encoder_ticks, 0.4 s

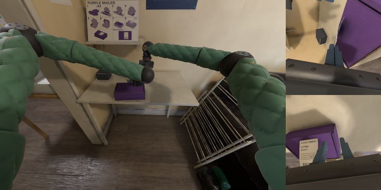R joints 97 20 -94 78 -71 90 50, 863 26 131, -18 12 -98, 11 -98 -14, 35. L joints 111 29 -113 121 50 -104 18, 759 114 154, 69 50 -52, -57 -6 -82, 0. Torso joints 524. Base. Camera 151 5 495, 78 4 -62, 5 -100 0
3156,2281,980,2932,1241,3072,2620,35,3309,2380,757,3420,2622,860,2255,0,524,0,0,2048

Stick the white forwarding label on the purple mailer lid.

3160,2199,962,2901,1250,3111,2677,35,3295,2374,744,3439,2612,850,2287,0,522,0,0,2048
